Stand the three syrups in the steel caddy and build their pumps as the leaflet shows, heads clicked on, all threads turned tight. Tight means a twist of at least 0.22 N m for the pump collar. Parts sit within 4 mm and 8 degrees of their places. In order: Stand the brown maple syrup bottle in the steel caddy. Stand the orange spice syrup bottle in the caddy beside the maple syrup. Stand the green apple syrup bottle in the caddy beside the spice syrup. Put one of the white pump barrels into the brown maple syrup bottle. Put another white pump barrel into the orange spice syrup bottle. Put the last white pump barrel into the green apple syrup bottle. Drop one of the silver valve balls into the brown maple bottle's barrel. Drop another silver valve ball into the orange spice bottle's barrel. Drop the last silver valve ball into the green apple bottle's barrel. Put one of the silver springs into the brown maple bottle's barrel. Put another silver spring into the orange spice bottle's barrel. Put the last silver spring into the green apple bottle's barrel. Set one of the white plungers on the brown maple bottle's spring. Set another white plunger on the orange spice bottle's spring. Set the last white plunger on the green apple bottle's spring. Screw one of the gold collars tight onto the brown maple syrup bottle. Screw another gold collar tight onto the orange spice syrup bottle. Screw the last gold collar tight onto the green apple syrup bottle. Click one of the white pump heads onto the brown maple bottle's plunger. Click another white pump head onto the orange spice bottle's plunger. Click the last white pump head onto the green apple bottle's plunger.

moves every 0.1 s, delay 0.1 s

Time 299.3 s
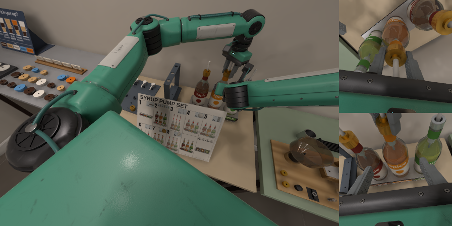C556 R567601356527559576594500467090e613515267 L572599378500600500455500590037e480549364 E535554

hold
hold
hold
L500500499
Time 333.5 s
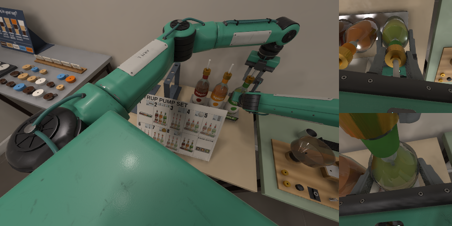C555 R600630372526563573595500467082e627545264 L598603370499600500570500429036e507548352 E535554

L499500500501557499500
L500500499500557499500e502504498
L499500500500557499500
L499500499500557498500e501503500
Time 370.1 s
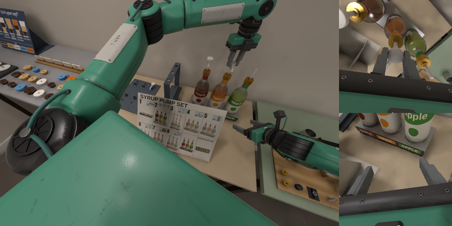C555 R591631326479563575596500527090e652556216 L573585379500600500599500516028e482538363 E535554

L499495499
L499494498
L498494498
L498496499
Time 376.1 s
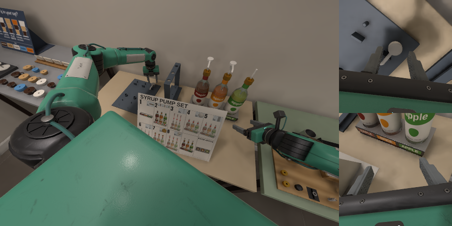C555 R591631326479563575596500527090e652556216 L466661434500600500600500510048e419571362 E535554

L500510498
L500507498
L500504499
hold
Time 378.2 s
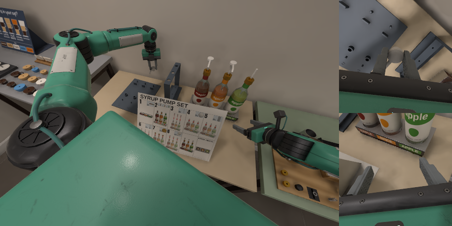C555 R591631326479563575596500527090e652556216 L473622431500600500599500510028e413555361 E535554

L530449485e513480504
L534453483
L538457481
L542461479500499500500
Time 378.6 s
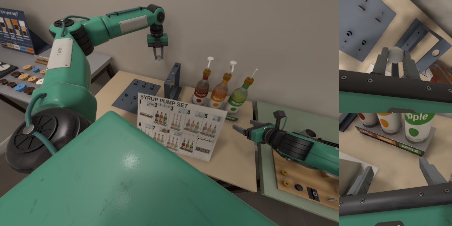C555 R591631326479563575596500527090e652556216 L487601425500600500599500510028e419547363 E535554

L545466477e528486507
L548469476e533484507
L549473475e536487507
L551477474500499500500e539487506
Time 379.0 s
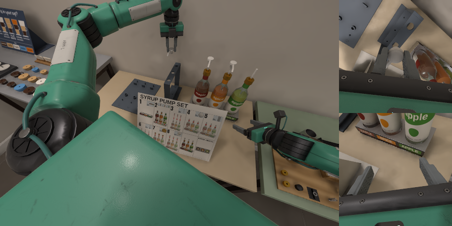C555 R591631326479563575596500527090e652556216 L507587416500600500599500511028e431541366 E535554

L552481474
L552483474
L552485474500499499500
L552485474e546489499
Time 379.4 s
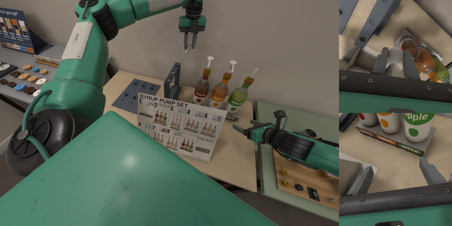C555 R591631326479563575596500527090e652556216 L530579405500600500599500512028e448536367 E535554

L553485474
L552485474500499500500
L551487474
L552486475e552491487
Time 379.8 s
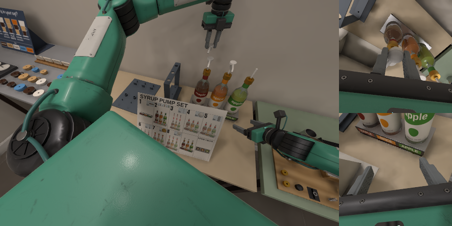C555 R591631326479563575596500527090e652556216 L554573394500600500599500514028e469532365 E535554

L552486474e552489483
L551485474500499500500
L552485474
L549493476501499499500
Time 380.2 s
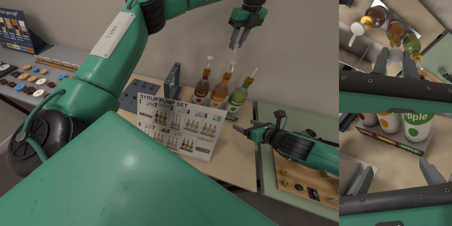C555 R591631326479563575596500527090e652556216 L577566383499600499599501515028e493528356 E535554

L546504477
L535518482
L522530488e524514489
L510531494
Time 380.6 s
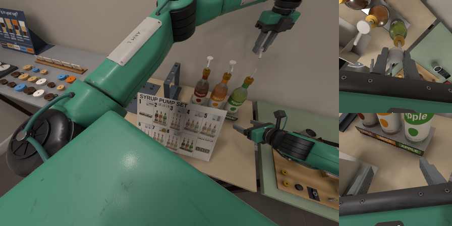C555 R591631326479563575596500527090e651556216 L595571375500600500599500516028e507532348 E535554

L502522498
L499512499
hold
L499500499
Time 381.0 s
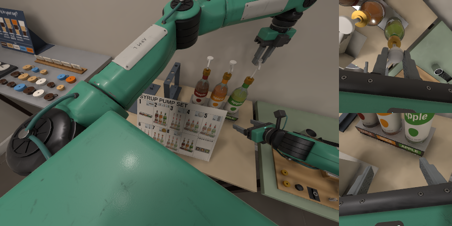C555 R591630326479563575596500527090e652556216 L598580374500600500599500516028e508535349 E535554

hold
hold
hold
L497499500
L496499500
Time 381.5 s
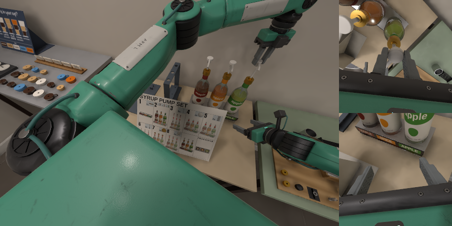C555 R591630326479563575596500527090e652556216 L598580374500600500599500516028e508535349 E535554

L496499500
hold
hold
hold
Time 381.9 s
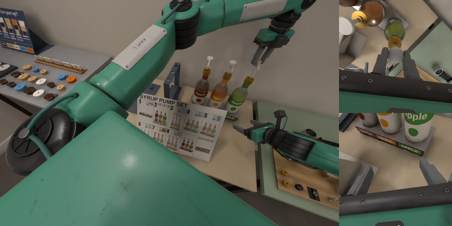C555 R591630326479563575596500527090e652556216 L597580374500600500599500516028e507535349 E535554

L499500496
L500500493
L500500492
L500500493
L499501496
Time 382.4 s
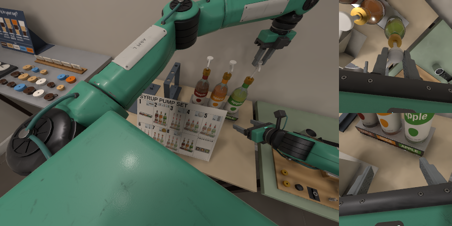C555 R591630326479563575596500527090e652556216 L598580371500600500599500515028e507535349 E535554

L499501498
L498501499
L498502499
L498503500
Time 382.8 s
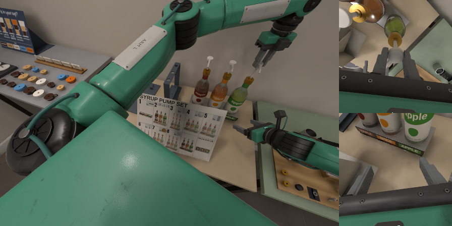C555 R591630326479563575596500527090e652556216 L598581371500600500599500516028e507536350 E535554

L498503500
L498504500
L498504500
L498503500
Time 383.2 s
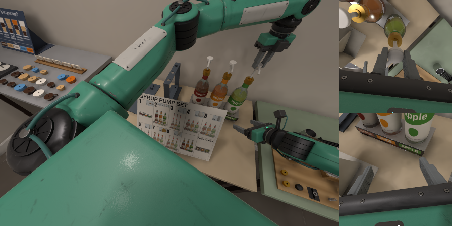C555 R591630326479563575596500527090e652556216 L598582371500600500599500516028e507536350 E535554

hold
hold
L498505500
L497508499
L497509499
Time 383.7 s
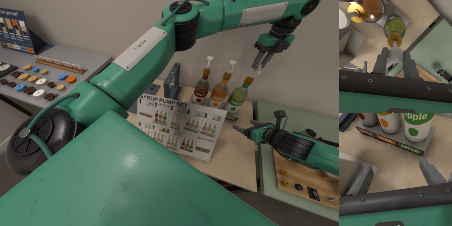C555 R591630326479563575596500527090e652556216 L598583371500600500599500516028e507537350 E535554

L497511499
L497512500
L498511500
L498509500
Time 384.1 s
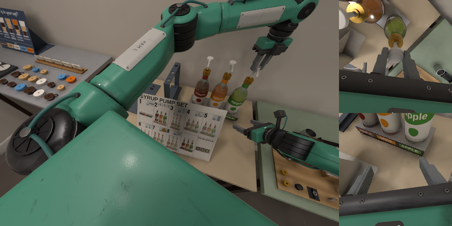C555 R591630326479563575596500527090e652556217 L598585371501600501599499516028e507538351 E535554

hold
L498509500499500501500
hold
hold
L498504500
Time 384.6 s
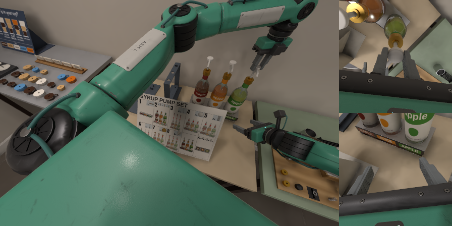C555 R591630326479563575596500527090e652556217 L598585371501600500599499516028e507538351 E535554

L498500500
L498497500
L498495499
L497493499
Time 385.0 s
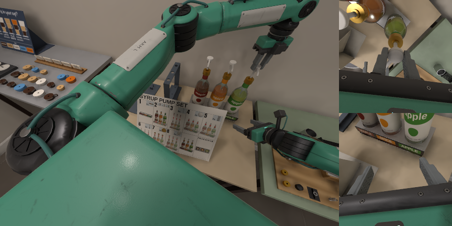C555 R591630326479563575596500527090e651556216 L598584370500600499599500516028e507537350 E535554

L497493499
hold
hold
L498497499500500500518
hold
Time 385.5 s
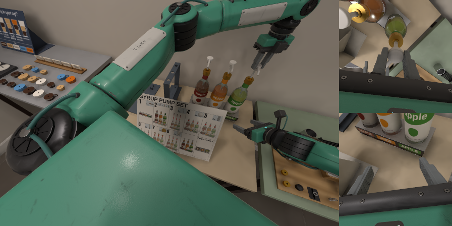C555 R591630326479563575596500527090e651556216 L597583370500600499599500516028e507537350 E535554

hold
hold
L499497500
L499492500
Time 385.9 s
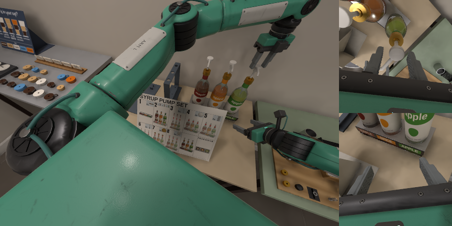C555 R591630326479563575596500527090e652556216 L598582370500600500599500516046e507537350 E535554

L497483499e503489495
L495473498e501486495
L488465493e493482499
L477466486e480482507
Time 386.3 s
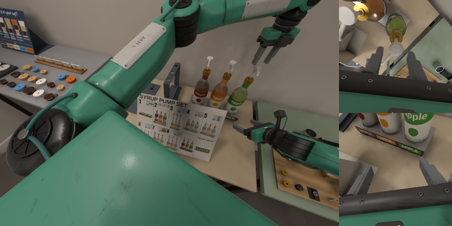C555 R591631326479563575596500527090e651556216 L597574370500600499599500516046e505530349 E535554

L468466481
L463466478
L465470478
L469473480
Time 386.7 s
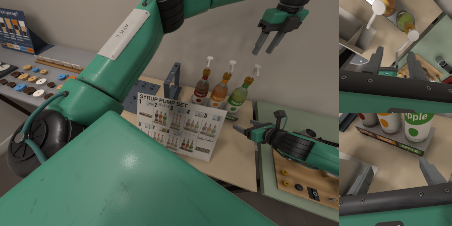C555 R591631326479563575596500527090e652556216 L584559361500600500599500516046e491523355 E535554

L477479485
L484487490
L491493495
L496496498
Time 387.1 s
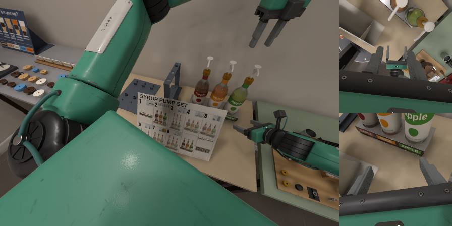C555 R591631326479563575596500527090e652556216 L575552356500600500599500516046e485520356 E535554

hold
hold
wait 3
L499500499
hold
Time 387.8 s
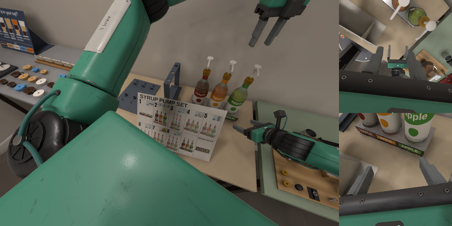C555 R591631326479563575596500527090e652556216 L575551356500600499599500516046e485520356 E535554

hold
hold
hold
hold
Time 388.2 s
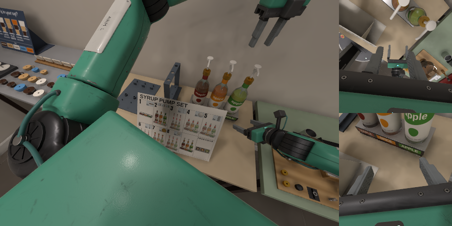C555 R591631326479563575596500527090e652556216 L575552356500600499599500516046e485520356 E535554

hold
hold
hold
hold
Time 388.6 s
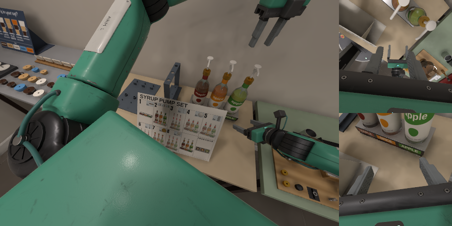C555 R591631326479563575596500527090e652556216 L575552356500600499599500516046e485520356 E535554

done
